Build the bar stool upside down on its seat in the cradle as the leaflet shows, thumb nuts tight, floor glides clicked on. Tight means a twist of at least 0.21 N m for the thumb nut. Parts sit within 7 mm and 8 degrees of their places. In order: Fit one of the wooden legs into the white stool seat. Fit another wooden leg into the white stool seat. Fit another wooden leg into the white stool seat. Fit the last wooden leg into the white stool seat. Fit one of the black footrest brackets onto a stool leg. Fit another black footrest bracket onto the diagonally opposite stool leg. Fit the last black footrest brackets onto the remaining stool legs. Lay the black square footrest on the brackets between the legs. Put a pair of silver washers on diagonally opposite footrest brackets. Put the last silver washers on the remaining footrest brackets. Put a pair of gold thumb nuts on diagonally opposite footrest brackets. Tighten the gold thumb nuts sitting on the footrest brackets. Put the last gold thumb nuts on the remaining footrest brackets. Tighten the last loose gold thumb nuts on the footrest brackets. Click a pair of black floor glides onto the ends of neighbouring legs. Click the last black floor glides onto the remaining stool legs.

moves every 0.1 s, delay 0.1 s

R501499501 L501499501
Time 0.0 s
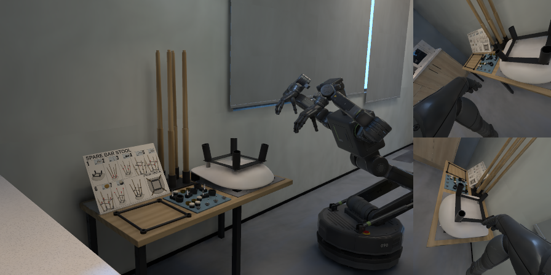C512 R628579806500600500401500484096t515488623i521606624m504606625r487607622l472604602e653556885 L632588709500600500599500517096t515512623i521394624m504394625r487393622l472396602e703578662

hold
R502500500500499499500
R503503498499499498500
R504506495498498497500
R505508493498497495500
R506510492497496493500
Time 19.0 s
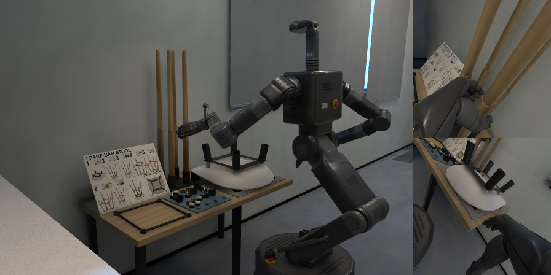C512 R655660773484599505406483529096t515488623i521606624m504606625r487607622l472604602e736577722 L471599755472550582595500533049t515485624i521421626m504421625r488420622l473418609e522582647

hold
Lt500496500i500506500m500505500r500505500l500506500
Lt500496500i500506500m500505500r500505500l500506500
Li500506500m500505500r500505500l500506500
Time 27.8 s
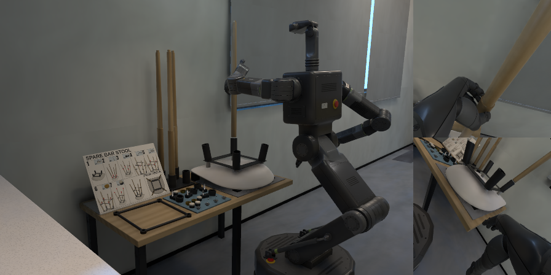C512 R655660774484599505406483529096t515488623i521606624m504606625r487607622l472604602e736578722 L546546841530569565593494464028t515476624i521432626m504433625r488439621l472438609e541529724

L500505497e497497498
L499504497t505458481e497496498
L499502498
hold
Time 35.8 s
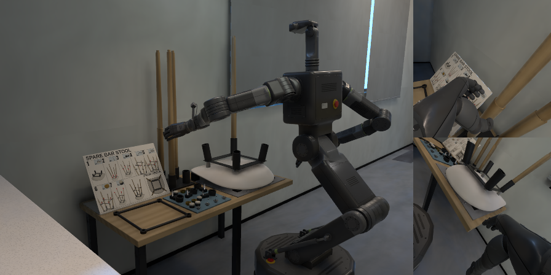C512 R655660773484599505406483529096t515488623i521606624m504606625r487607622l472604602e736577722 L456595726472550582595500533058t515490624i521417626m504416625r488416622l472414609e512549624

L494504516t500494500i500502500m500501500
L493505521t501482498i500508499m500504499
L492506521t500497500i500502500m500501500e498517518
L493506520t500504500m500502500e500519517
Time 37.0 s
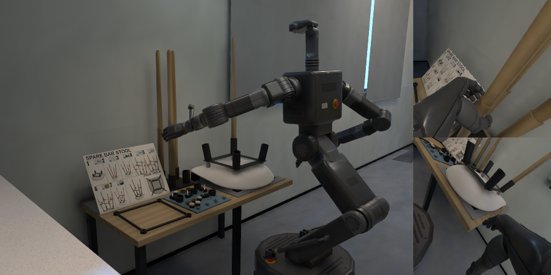C512 R655660773484599505406483529096t515488623i521606624m504606625r487607622l472604602e736577722 L452599738472550582595500532045t515483624i521424625m504423625r488423622l472421609e511558634

Lt500497500i500504500m500505500r500505500l500505500
Lt500497500i500504500m500505500r500505500l500505500
Lt500497500i500504500m500505500r500505500l500505500
Lt500497500i500504500m500505500r500505500l500505500
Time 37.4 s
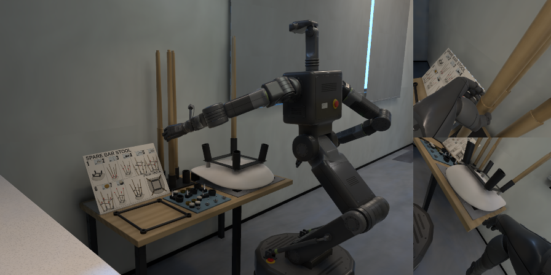C512 R655660773484599505406483529096t515488623i521606624m504606625r487607622l472604602e736577722 L452599738472550582595500532035t515479624i521429625m504429625r488429622l472428609e511558634

Lt500494499m500501499r500504500
Lt502476494i499511497m500505498
Lt504462485i499518493m501509496
Lt505459482i499522492m501512496
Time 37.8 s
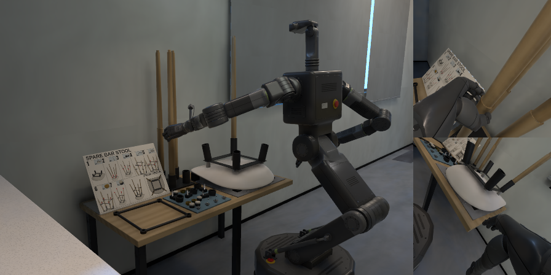C512 R655660773484599505406483529096t515488623i521606624m504606625r487607622l472604602e736577722 L452599737472550582595500533031t515477624i521431625m504431625r488434622l472432609e511557634

Lt505459482i499525491m501514495r500506498l500501500
Lt505461483m500515495r500507498l500502500
hold
Lt505460482
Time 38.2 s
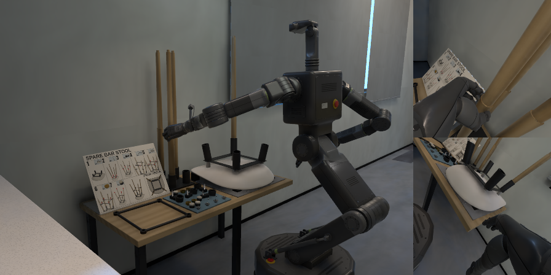C512 R655660773484599505406483529096t515488623i521606624m504606625r487607622l472604602e736577722 L452599737472550582595500533029t515475624i520431625m504431625r487436621l472433609e511557634

hold
hold
L499486501
L499470501
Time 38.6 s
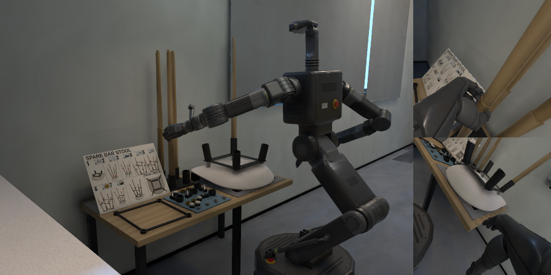C512 R655660773484599505406483529096t515488623i521606624m504606625r487607622l472604602e736577722 L452599737472550582595500532029t515475624i520431625m503431625r487436621l472434609e511557634

L499455501
L501451501
L502451502
L505453505e496482498
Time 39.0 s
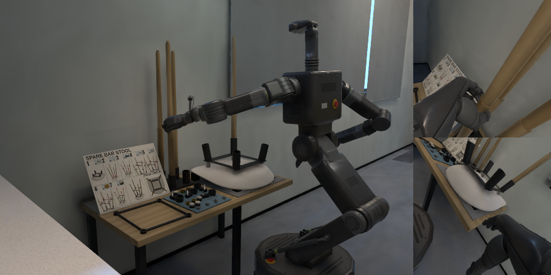C512 R655660773484599505406483529096t515488623i521606624m504606625r487607622l472604602e736577722 L452584737472550582595500533029t515475624i520431625m503431625r487436621l472434609e510552632

L512458512500503499500
L520462519500505498500
L525468523500506497500
L527473525500506497500
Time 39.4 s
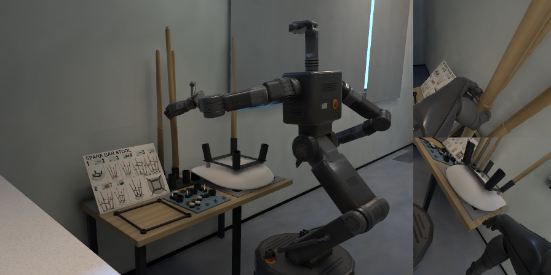C512 R655660773484599505406483529096t515488623i521606624m504606625r487607622l472604602e736578722 L456567741475551583596499530029t516475624i519431625m503431625r487438621l472434609e508546633

L529475525500507497500t503460482
L530474525500507497500e495491518
L532472524500507497500e495489518
L534471524499507497500e495489521
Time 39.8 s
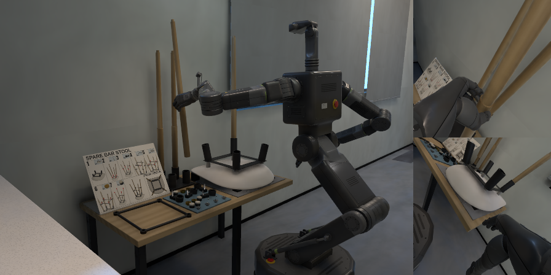C512 R655660773484599505406483529096t515488623i521606624m504606625r487607622l472604602e736578722 L468557751485552584598494521029t516475624i519431625m503431625r487438621l472434609e506544639

L534470524499506498500e496491523
L531470524500506498500e497491525
L523475523500506497500e497491522
L515481523499506497500
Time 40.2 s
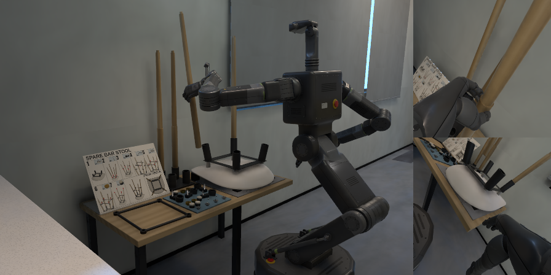C512 R655660773484599505406483529096t515488623i521606624m504606625r487607622l472604602e736577722 L482545761494553585599491512029t515475624i519431625m503431625r487437621l472434609e505540648

L506486522499506497500
L500488522500505497500
L494492520500504497500
L492494520500504497500
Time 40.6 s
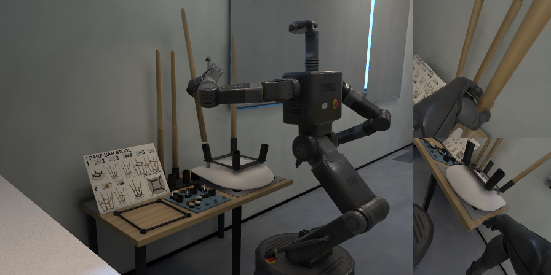C512 R655660773484599505406483529096t515488623i521606624m504606625r487607622l472604602e736578722 L486540770503554584599487505029t515475624i519431625m503431625r487437621l472434609e504538657

L491498520500504497500
L493502520500504497500
L495510516499503498500
L498516512499502499500t502460482r501503499
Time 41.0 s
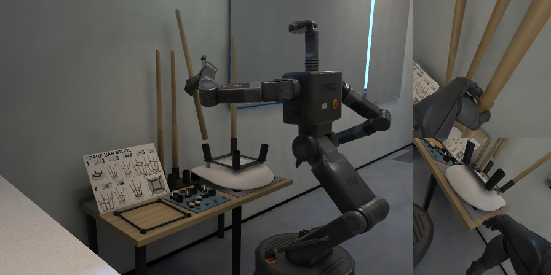C512 R655660773484599505406483529096t515488623i521606624m504606625r487607622l472604602e736578722 L483539778511554584598482499029t515475624i519431625m503431625r487437621l472434609e505537664

L500513506500501499500
L500504501
hold
hold
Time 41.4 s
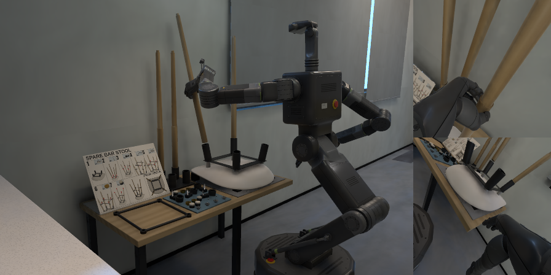C512 R655660774484599505406483529096t515488623i521606624m504606625r487607622l472604602e736578722 L483544782513554583598481497029t514475624i520431625m503431625r487436621l472434609e505539667

hold
L500499500
hold
hold
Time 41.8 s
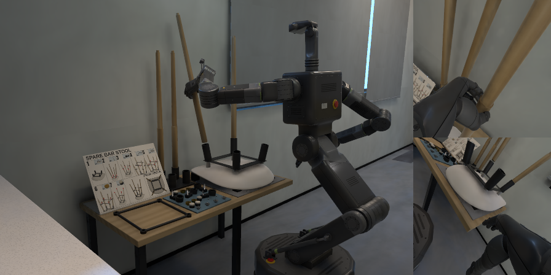C512 R655660773484599505406483529096t515488623i521606624m504606625r487607622l472604602e736578722 L483544782513554583598481497029t514475624i520431625m503431625r487436621l472434609e505539666

L500498499
hold
hold
hold
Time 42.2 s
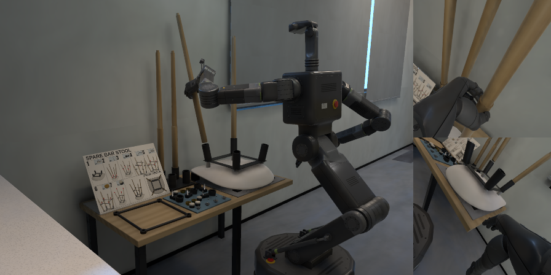C512 R655660773484599505406483529096t515488623i521606624m504606625r487607622l472604602e736578722 L483544781513554583598481497029t514475624i520431625m503431625r487436621l472434609e505539666

L501502498e500498496
L502506497
hold
L501502499
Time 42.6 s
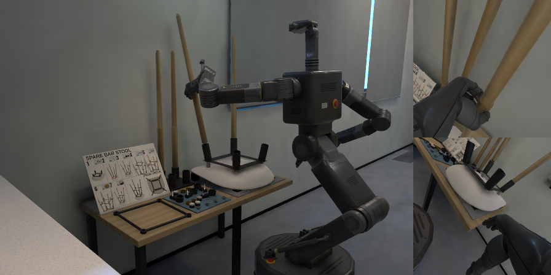C512 R655660774484599505406483529096t515488623i521606624m504606625r487607622l472604602e736577722 L483545781513554583598481497029t514475624i520431625m503431625r487436621l472434609e505539665

hold
Lt505460482i501525491m501515494r500503499
hold
L500498499
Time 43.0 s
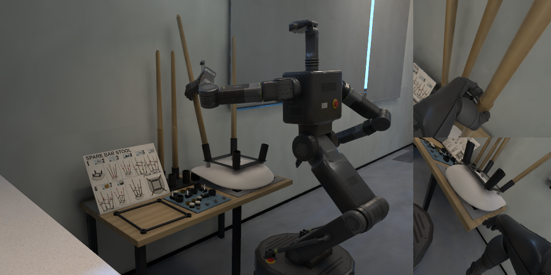C512 R655660774484599505406483529096t515488623i521606624m504606625r487607622l472604602e736577722 L484546781513554583598481497029t514475624i520431625m503431625r487436621l472434609e505540665

L500499498
L500500498
L501503499
L501503499
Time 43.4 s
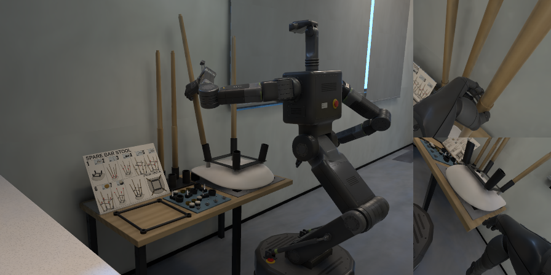C512 R655660773484599505406483529096t515488623i521606624m504606625r487607622l472604602e736577722 L484546780513554583598481497029t514475624i522431625m503431625r487436621l472434609e505540665

hold
hold
hold
L501502504499500500500
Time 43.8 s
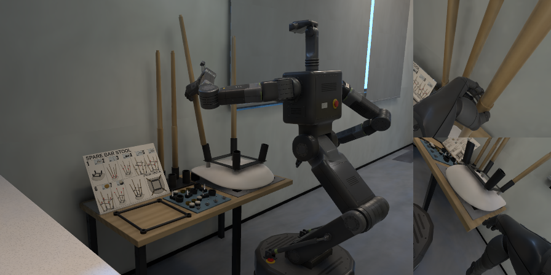C512 R655660773484599505406483529096t515488623i521606624m504606625r487607622l472604602e736577722 L484547780513554583598481497029t514475624i522431625m504431625r487436621l472434609e505540664

L501504506498501500500
L502507506498501500500
L501509502
L501510501
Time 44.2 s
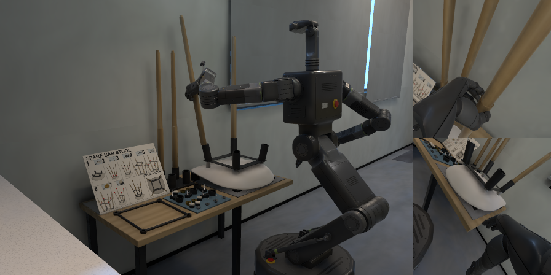C512 R655660773484599505406483529096t515488623i521606624m504606625r487607622l472604602e736577722 L484547782513555583598481496029t515475624i523431625m504431625r487436621l472434609e505540666

hold
L500509501498500499500
hold
hold
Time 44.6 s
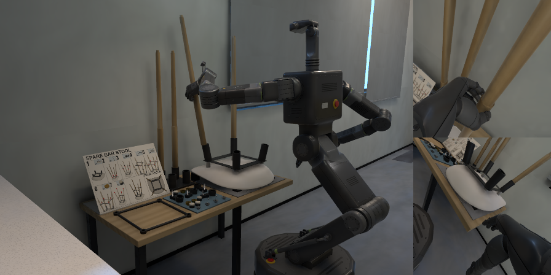C512 R655660773484599505406483529096t515488623i521606624m504606625r487607622l472604602e736577722 L484548781513555583598482497029t516475624i523431625m504431625r487437621l472434609e505541666

L500506504
L499504504497500498500
L497504502498500498500
L496504498500500498500
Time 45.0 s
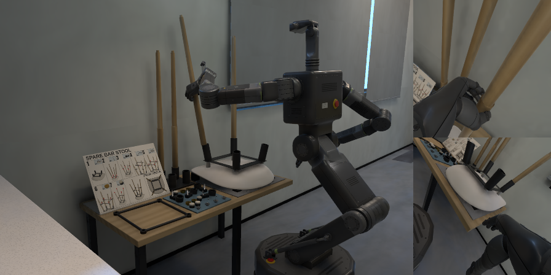C512 R655660773484599505406483529096t515488623i521606624m504606625r487607622l472604602e736577722 L484548782513556582598481497029t516475624i523431625m504431625r487437621l472434609e505540667

L499504496501500499500
L504503496501500500500
L506502500499500501500
L505502504498500501500
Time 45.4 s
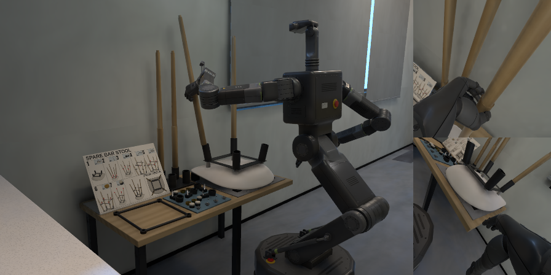C512 R655660773484599505406483529096t515488623i521606624m504606625r487607622l472604602e736577722 L484548781514555583598481497029t516475624i523431625m504431625r487437621l472434609e505541665

L501503504
L497504501499500499500
hold
L498504500
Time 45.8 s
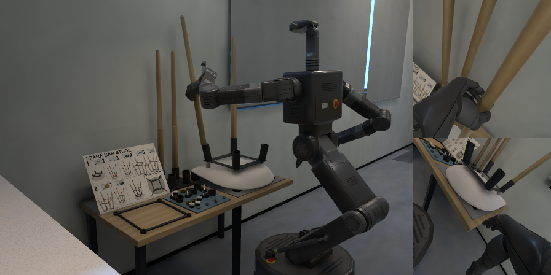C512 R655660773484599505406483529096t515488623i521606624m504606625r487607622l472604602e736577722 L485548782513556582598482497029t516475624i523431625m504431625r487437621l472434609e505540666

hold
hold
hold
L501507501
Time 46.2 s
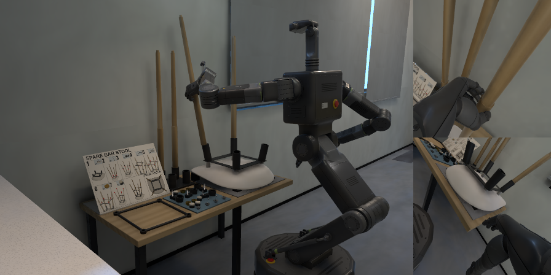C512 R655660773484599505406483529096t515488623i521606624m504606625r487607622l472604602e736577722 L484548781513556582598481497029t516475624i523431625m504431625r487437621l472434609e505540666

L501510501
L502513501i497525491m501515494r501502500
L502515501
hold
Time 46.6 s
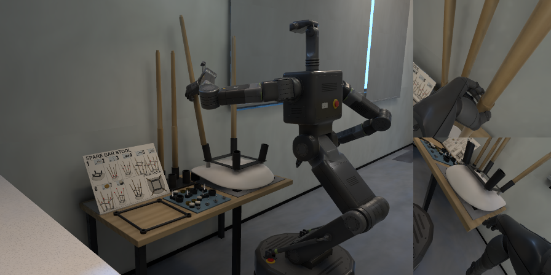C512 R655660773484599505406483529096t515488623i521606624m504606625r487607622l472604602e736577722 L484548781513555583598482497029t516475624i523431625m504431625r487437621l472434609e505541666

L500515502t504459481i498524492m500513496r500505499
hold
hold
hold
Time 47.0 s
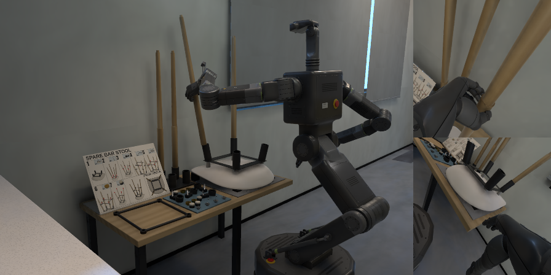C512 R655660773484599505406483529096t515488623i521606624m504606625r487607622l472604602e735577722 L484548781512555583598483497029t518475624i523431625m504431625r487437622l472434609e505541666

L501510503497500497500
L500506504
L498506502e499496501
L498507499499501497500
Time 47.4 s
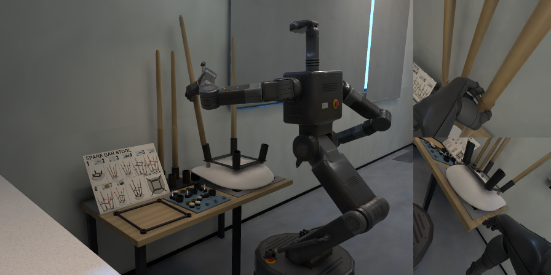C512 R655660773484599505406483529096t515488623i521606624m504606625r487607622l472604602e735578722 L484548781513556582598482497029t518475624i523431625m504431625r487437622l472434609e505541667

L500506496500500498500
L504506496501500500500
L506505501499500501500
L505505504
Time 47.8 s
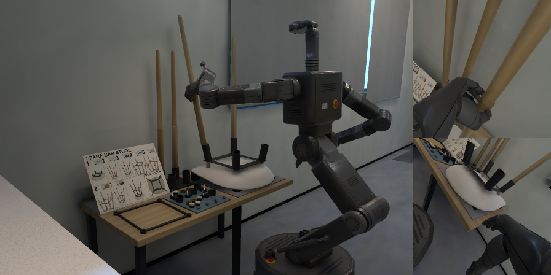C512 R655660773484599505406483529096t515488623i521606624m504606625r487607622l472604602e736578722 L484548780513554583598482497029t518474624i523431625m504431625r487437622l472434609e505540665

L502506505
L498507502499500498500
hold
hold
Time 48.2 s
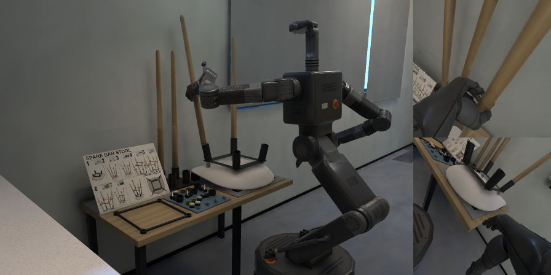C512 R655660773484599505406483529096t515488623i521606624m504606625r487607622l472604602e736578722 L485548781512555582598483497029t518474624i523431625m504431625r487437622l472434609e505540666

L500506501499501498500
hold
hold
hold
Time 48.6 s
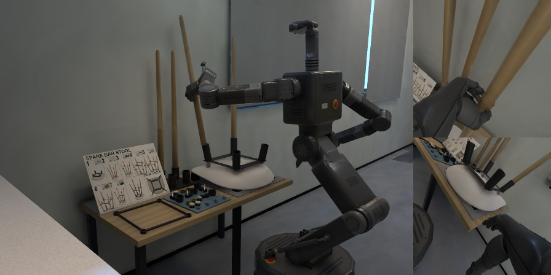C512 R655660773484599505406483529096t515488623i521606624m504606625r487607622l472604602e736578722 L484548781513555582598482496029t518474624i523431625m504431625r487437622l472434609e505540665

L501509501
L502513501
L502516501
L502518502498500498500
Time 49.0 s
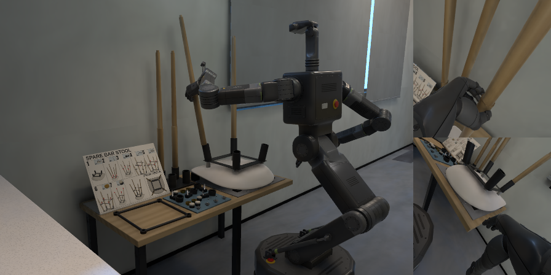C512 R655660773484599505406483529096t515488623i521606624m504606625r487607622l472604602e736578722 L484548781513555583598482496029t518474624i523431625m504431625r487437622l472434609e505541665

L502518502
hold
hold
hold
